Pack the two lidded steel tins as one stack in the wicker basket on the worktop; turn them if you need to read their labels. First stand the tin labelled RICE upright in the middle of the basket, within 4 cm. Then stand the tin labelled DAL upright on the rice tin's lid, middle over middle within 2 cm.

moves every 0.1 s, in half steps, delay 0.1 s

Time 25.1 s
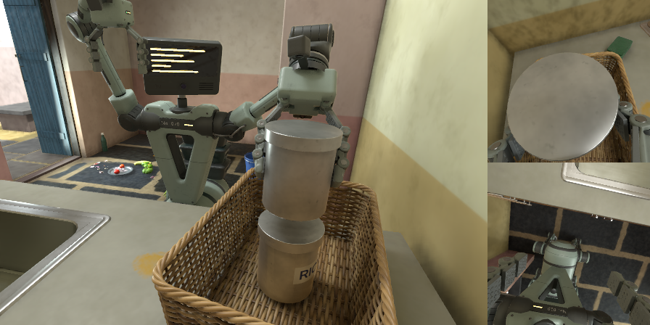C522 R422513428500600500402500520116e371482490 L520536331485571431402500521087e550509454

L497506501
L497516501
L500524500
L500526500e511512499
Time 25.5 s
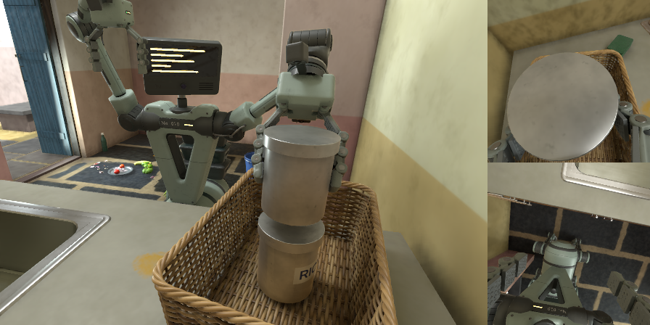C522 R422513428500600500402500520116e371482490 L520539331485571431402500521087e550510454

L499522502e511512499
L499518502
L500512500
L500506500
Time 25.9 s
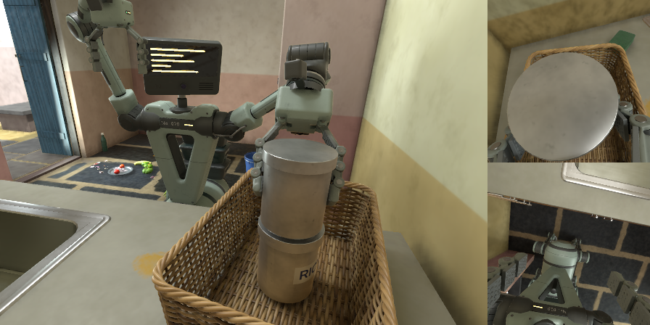C522 R422513428500600500402500520116e371482490 L520544331485571431402500521087e552512454

hold
L499502502
hold
hold
L500502500500500500528
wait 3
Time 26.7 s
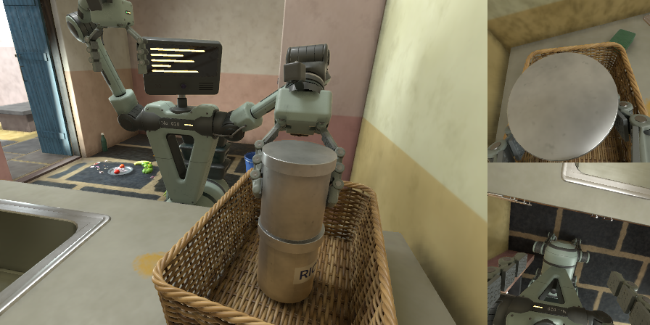C522 R422513428500600500402500520116e371482490 L520544331485571431402500521087e552512454

hold
hold
hold
hold
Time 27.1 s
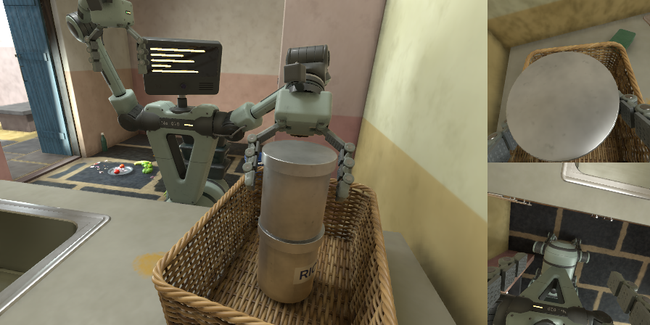C522 R422513428500600500402500520116e371482490 L520545331485571431402500521116e552512454

L502498501
L503490509
L504476520
L508452536
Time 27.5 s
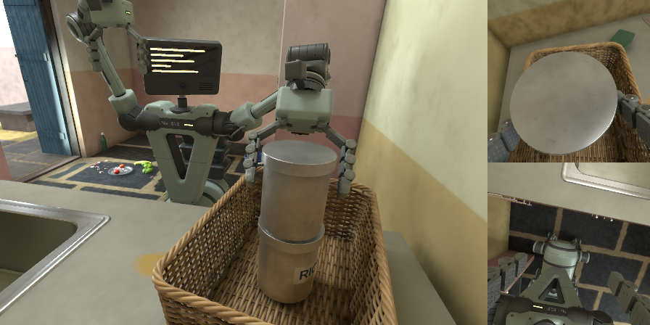C522 R422513428500600500402500520116e371482490 L520543332485571431402500521115e553512455

L510434549
L513422560
L514418563
L513424559
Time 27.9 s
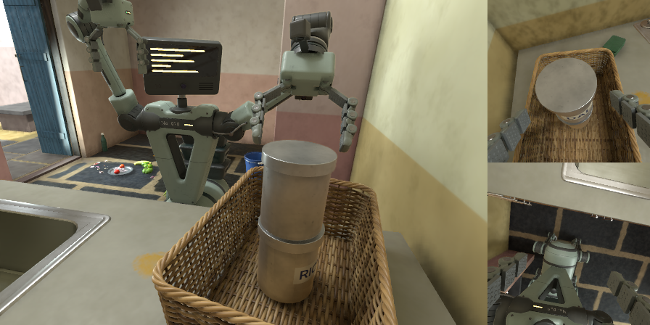C522 R422513428500600500402500520116e371482490 L522528344485570430402500521115e555509463

L509434551
L506454535
L504472520
L501488509
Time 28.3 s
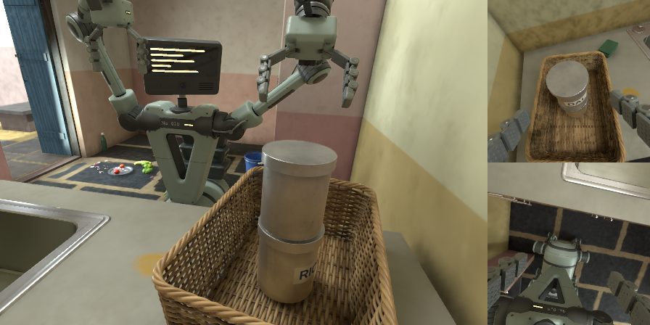C522 R422513428500600500402500520116e371482490 L524515353485570430402500521115e557506470

hold
L500500500
hold
hold
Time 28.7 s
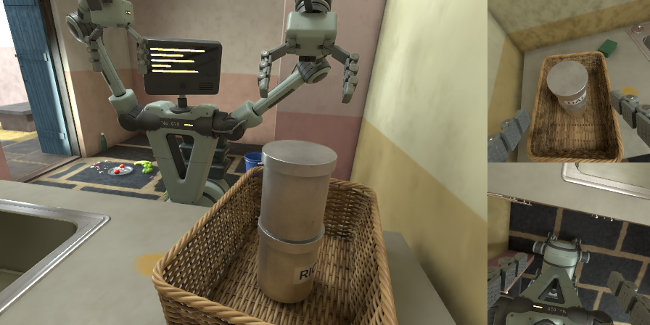C522 R422513428500600500402500520116e371482490 L525514354485571431402500521115e556506471

hold
hold
hold
hold
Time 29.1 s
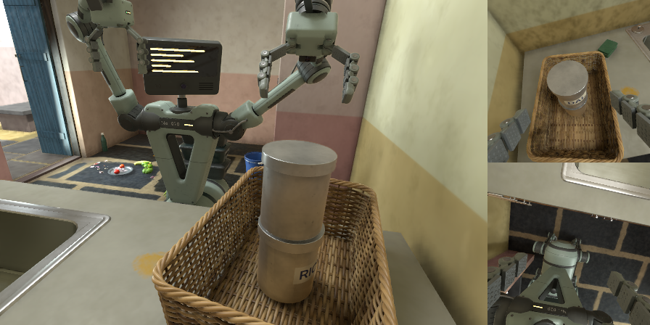C522 R422513428500600500402500520116e371482490 L525515354485571431402500521115e556506471

done
